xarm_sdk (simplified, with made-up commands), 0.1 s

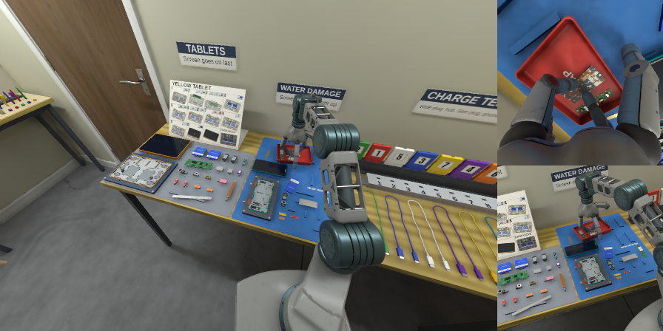R 699 -77 25, 0 0 -100, 6 100 0, 18, tips 0 -18 158, 97 0 156, 0 19 158, -101 0 155. Base. Camera 20 161 632, 70 -2 -72, -3 -100 0
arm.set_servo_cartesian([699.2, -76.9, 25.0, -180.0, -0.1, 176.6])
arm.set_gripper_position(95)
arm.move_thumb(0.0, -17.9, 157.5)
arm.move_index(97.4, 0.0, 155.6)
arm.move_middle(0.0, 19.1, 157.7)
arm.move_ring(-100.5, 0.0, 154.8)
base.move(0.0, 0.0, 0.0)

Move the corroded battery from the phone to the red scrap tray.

arm.set_servo_cartesian([699.3, -76.8, 25.8, -179.9, -0.2, 176.6])
arm.set_gripper_position(16)
arm.move_thumb(0.0, -17.4, 156.0)
arm.move_index(112.6, 0.0, 147.0)
arm.move_middle(0.0, 16.1, 155.2)
arm.move_ring(-115.0, 0.0, 145.7)
base.move(0.2, 0.0, 0.0)
